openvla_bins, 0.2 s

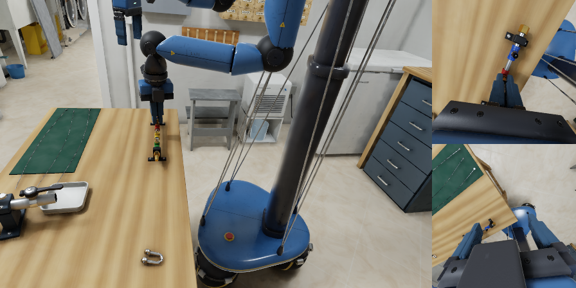R -289 -357 869, -10 83 55, 22 -52 82, 94. L -187 -82 819, -9 82 56, 93 -13 34, 8. Base. Camera 471, 10 -83 -55

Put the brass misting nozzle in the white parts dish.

128 128 128 128 128 128 255 128 127 128 137 56 80 14 128 128 128
